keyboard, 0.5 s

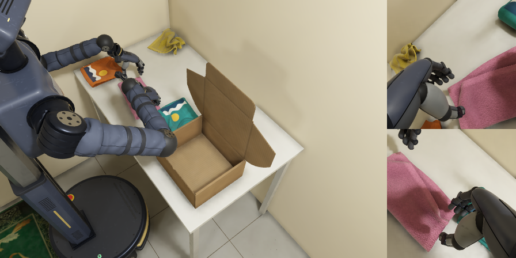R -222 1090 930, -19 98 1, 69 13 72, 50, tips 15 14 124, 21 79 125, 4 79 125, -12 80 122, -27 82 109. L -296 1074 1108, -5 99 -11, -87 -9 -48, 60, tips 15 -9 125, 21 -84 125, 4 -84 125, -12 -85 122, -28 -87 109. Base. Camera 1933, 0 81 59, 100 0 0

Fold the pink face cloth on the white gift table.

R> d5 r21 s9 i1 q1 l1 L> a1 r19 s1 i2 e11 l1
